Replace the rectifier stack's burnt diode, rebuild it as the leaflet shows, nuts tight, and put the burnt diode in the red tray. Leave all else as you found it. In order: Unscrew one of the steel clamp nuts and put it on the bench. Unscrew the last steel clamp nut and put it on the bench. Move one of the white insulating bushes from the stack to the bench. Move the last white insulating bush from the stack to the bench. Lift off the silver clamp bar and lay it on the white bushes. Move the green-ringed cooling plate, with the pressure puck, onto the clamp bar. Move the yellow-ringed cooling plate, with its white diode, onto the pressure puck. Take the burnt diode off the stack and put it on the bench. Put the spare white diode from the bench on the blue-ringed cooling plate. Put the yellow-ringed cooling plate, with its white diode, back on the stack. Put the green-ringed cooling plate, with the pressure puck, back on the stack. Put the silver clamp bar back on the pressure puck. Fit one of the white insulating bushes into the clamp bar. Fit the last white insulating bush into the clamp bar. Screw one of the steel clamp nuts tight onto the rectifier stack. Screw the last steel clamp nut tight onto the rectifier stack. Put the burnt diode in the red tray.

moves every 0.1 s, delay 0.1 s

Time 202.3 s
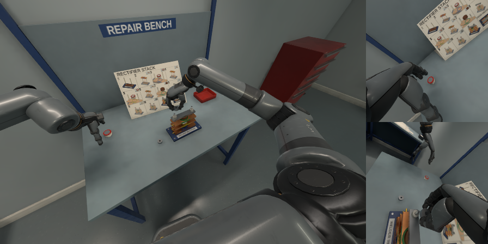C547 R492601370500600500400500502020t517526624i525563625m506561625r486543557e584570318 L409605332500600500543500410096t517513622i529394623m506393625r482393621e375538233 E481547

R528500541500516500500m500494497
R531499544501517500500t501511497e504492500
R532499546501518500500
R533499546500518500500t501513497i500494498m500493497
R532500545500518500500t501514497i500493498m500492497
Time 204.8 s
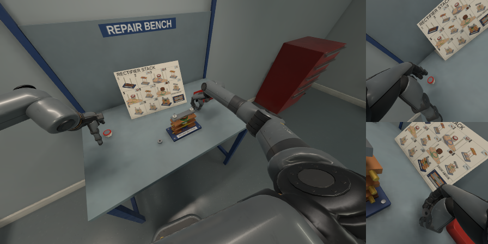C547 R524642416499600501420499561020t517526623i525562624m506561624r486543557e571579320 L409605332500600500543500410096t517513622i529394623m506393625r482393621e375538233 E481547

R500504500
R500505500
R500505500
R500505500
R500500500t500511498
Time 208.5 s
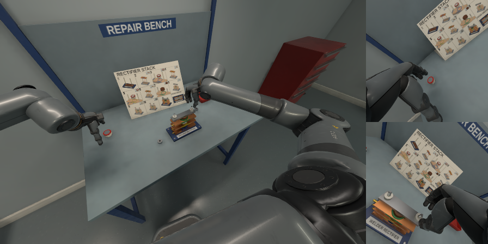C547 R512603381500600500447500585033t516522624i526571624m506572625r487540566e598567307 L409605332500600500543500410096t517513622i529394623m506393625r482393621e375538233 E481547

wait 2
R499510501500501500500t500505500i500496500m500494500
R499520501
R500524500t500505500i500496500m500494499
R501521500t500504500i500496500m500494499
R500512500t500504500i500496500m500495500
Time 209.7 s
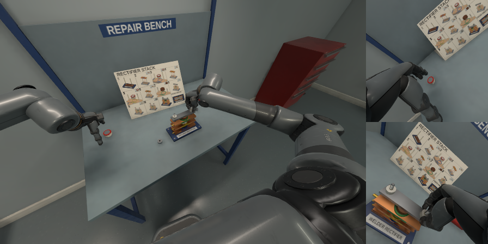C547 R512613381500600500447500585017t516527624i525561625m506559625r487540566e598571307 L409605332500600500543500410096t517513622i529394623m506393625r482393621e375538233 E481547

Rt501508498i500499499m500498499
Rt501513497i500497498m500495498r500500497
Rt501511497m500495498
Ri500495499r500500497
Rr500500497
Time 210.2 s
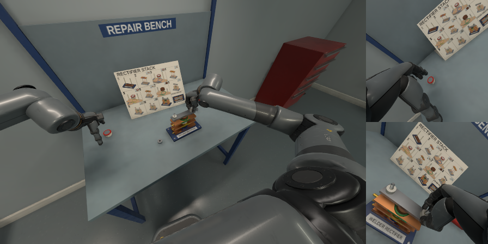C547 R512613381500600500447500585015t517529623i525560624m506559624r487540564e598571306 L409605332500600500543500410096t517513622i529394623m506393625r482393621e375538233 E481547

Rm500495498r500500497
Rr500500497
R500500500r500500497
R500497500t501510498i500494498m500494498
R500494500r500501498
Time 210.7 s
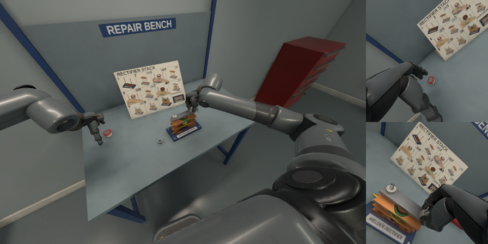C547 R512613381500600500447500585014t517529623i525560625m506559624r487541560e598571306 L409605332500600500543500410096t517513622i529394623m506393625r482393621e375538233 E481547

R500485500t501511498
R500476500r500501499
R502475501t501512497r500501499
R505480502m500494497r500501499
R513488508r500501499
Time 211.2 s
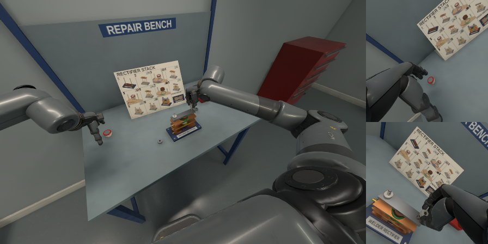C547 R513604381500600500447500585014t517529624i525560625m506558625r487542557e599567307 L409605332500600500543500410096t517513622i529394623m506393625r482393621e375538233 E481547

R523495513
R534499519t501513496
R542500524i500494498
R545499527
R546500527t500513497e507489495
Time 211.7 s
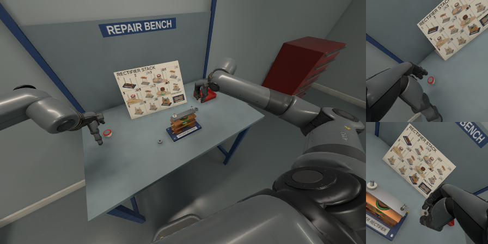C547 R526601389500600500447500585014t517529623i525560625m506558624r486543556e602564305 L409605332500600500543500410096t517513622i529394623m506393625r482393621e375538233 E481547

R545500526
R544501525
R536507521
R527515516
R517526511
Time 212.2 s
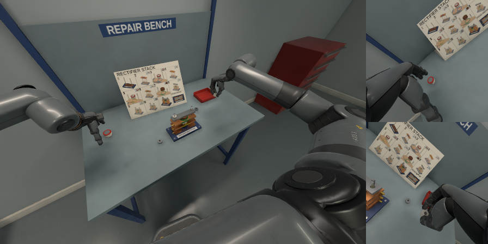C547 R551603404500600500447500585014t516529624i525560625m506559625r486543556e604561304 L409604332500600500543500410096t517513622i529394623m506393625r482393621e375538233 E481547

R510535506
R504543503
R501551501
R500552500
R501551500
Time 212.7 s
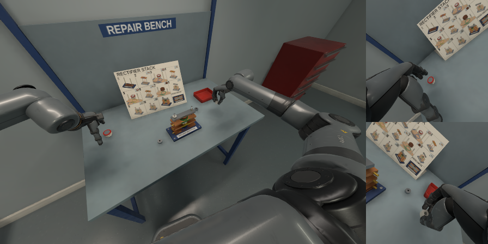C547 R555622406500600499447501585014t516529624i525560625m506559625r486543556e602569304 L409605332500600500543500410096t517513622i529394623m506393625r482393621e375538233 E481547

R500541500501501500500
R500531499
R500516499
R500505500
hold
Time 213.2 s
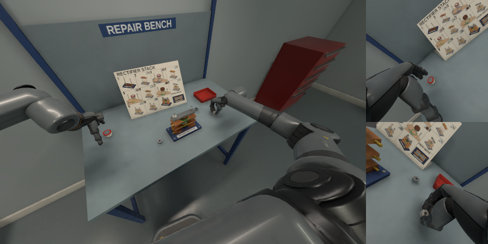C547 R555642406500600500448500585014t516529624i525560625m506559625r486543556e598577303 L409605332500600500543500410096t517513622i529394623m506393625r482393621e375538233 E481547

hold
hold
R500501500
R500503500500499500500
R499505500
R499505500
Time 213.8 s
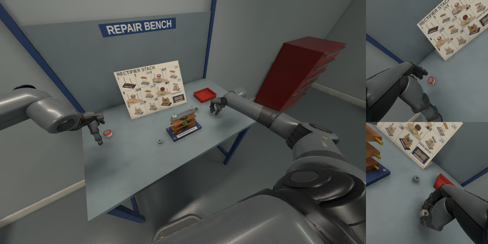C547 R555643406500600500447500585014t516529624i525560625m506559625r486543556e598578304 L409605332500600500543500410096t517513622i529394623m506393625r482393621e375538233 E481547

R500505500
R501504500
R500504500t502513497m500493497
R500500500
hold
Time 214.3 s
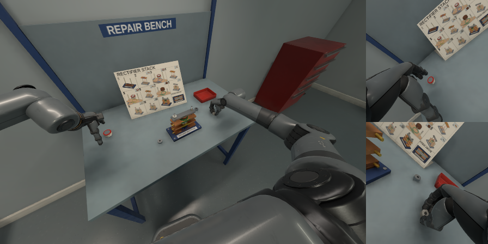C547 R555645406500600500447500585014t516529624i525560624m506558624r486543556e597579304 L409604332500600500543500410096t517513622i529394623m506393625r482393621e375538234 E481547

hold
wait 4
Rt501506499i500497499m500497499
R500501500t500499500i500501500m500501500
hold
R500500500t500499500i500502500m500502500
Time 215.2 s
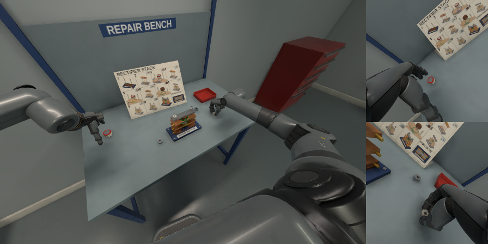C547 R555645406500600500447500585016t517528624i525561625m506559625r486543556e597579304 L409605332500600500543500410096t517513622i529394623m506393625r482393621e375538233 E481547

Rt500498500i500502500m500502500
R500497500t500497500i500503500m500503500
R500486500t500493500i501509500m500510500r500498504
R500474499t500496500r500497506
R498462498m500507500r500498508
R495455496t500501500
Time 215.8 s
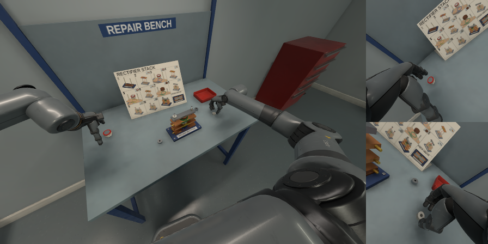C547 R554635406500600500447500585033t516522624i526571625m506570625r487540562e600575303 L409605332500600500543500410096t517513622i529394623m506393625r482393621e375538233 E481547

R490452494r500500504
R485453491
R479456486
R473461482
R467469479
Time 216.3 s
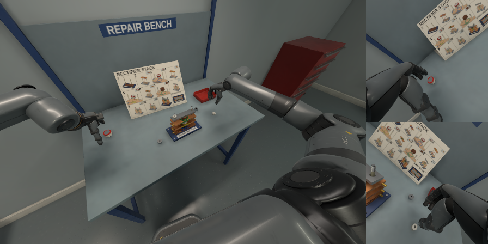C547 R547613401501600500447500585032t516522624i526571625m506571625r487540566e603567302 L409605332500600500543500410096t517513622i529394623m506393625r482393621e375538233 E481547

R463475477
R459483475e498497503
R457490474e495499506
R456495474
R456498474
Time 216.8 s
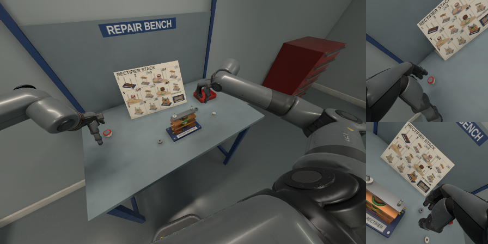C547 R526602388501600501447500585032t516523624i526571625m506571625r487540566e603564304 L409605332500600500543500410096t517513622i529394623m506393625r482393621e375538233 E481547

R456500473
R456500473
R456500473
R457500474
R462500477
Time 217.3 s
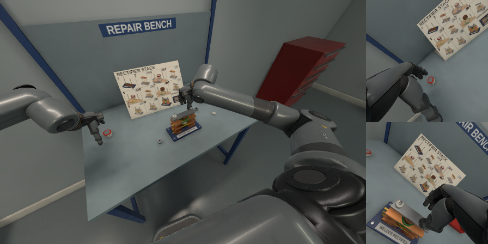C547 R502602374500600500447500585032t516523624i526571625m506571625r487540566e595570310 L409604332500600500543500410096t517513622i529394623m506393625r482393621e375538233 E481547

R468501481
R479502487500499501500
R489503492
R495502496
hold
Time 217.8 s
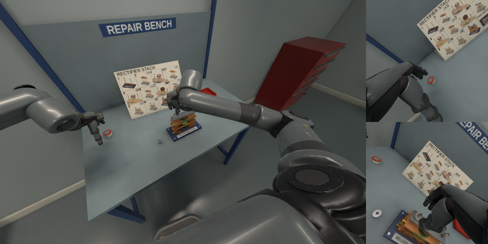C547 R489603366500600501447499585032t516523624i526571625m506571625r487540566e586575314 L409605332500600500543500410096t517513622i529394623m506393625r482393621e375538233 E481547

hold
hold
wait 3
R500510501499501500500t500507500i500495500m500495500
R500520502
R499524502t500506500i500495500m500495500
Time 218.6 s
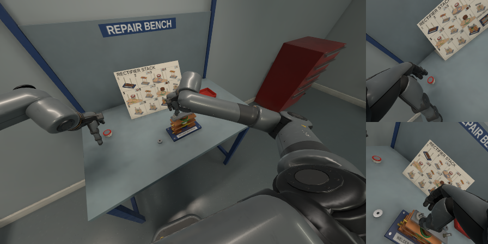C547 R489607366500600500447500585024t516527624i525568625m506567625r487540566e586577314 L409604332500600500543500410096t517513622i529394623m506393625r482393621e375538233 E481547

R500522501t500506500i500495500m500495500
R500513500t500506500i500495500m500495500
Rt500501499i500495500m500495500
R500502500i500495500m500495500
Ri500495500m500495500
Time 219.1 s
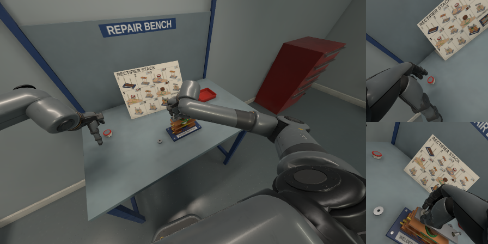C547 R489612367500600500447500585014t517531624i525561625m506561625r487540566e586579313 L409604332500600500543500410096t517513622i529394623m506393625r482393621e375538234 E481547

Rt501503499i500499499m500499499
Rt501509498i500498499m500499499r500500499
Rt501510498i500499499r500500498
Rt501508498r500500497
Rm500498499r500500497
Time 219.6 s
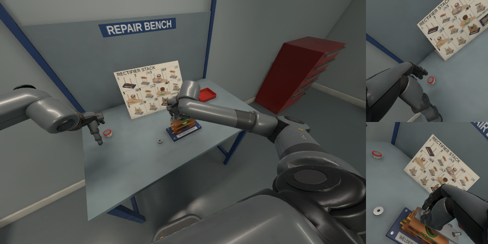C547 R489612367500600500447500585011t517532623i525560624m506560625r487540565e586579313 L409604332500600500543500410096t517513622i529394623m506393625r482393621e375538234 E481547

Rt501506499i500497499
Rr500501498
hold
R500499501
R500495501
R500485501m500498499
R500476500t500505499i500498500m500498500e500487506
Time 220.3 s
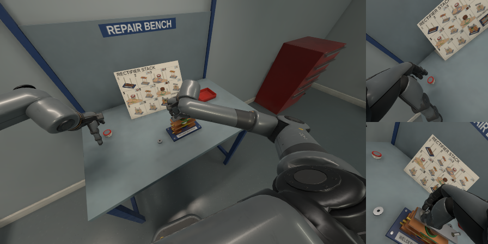C547 R489612367500600500447500585007t517535623i524558624m506558624r487541561e586579313 L409604332500600500543500410096t517513622i529394623m506393625r482393621e375538233 E481547

R502475502t500506499m500498500r500500499
R506480504t501506498i500498499m500498499r500501498
R512488506t501506498i500497499m500497499
R509495505t499497502i500501501m500499501r500499506
Rt499497503i500500502m500498502
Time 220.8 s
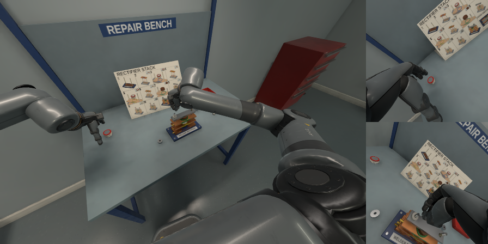C547 R492601368500600500447500585000t518542621i524555623m506555623r487542560e588573314 L409604332500600500543500410096t517513622i529394623m506393625r482393621e375538233 E481547

R500500500t499499502i500499501m500498501
Ri500497500m500499500r500500502
R499497499t500493500i501506500m500508500
R498492499t500486500i501513500m500514500
R495491497t500484500i501516500m500516500
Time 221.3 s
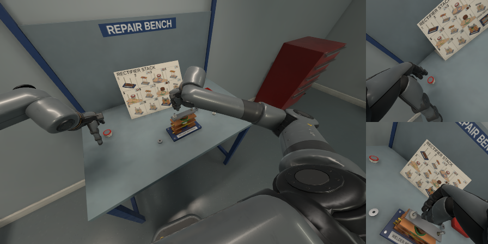C547 R492600369500600500447500585005t517536624i524558625m506558624r487540567e588572314 L409604332500600500543500410096t517513622i529394623m506393625r482393621e375538233 E481547

R491496494
R491503494
R494509496
R497509498
hold
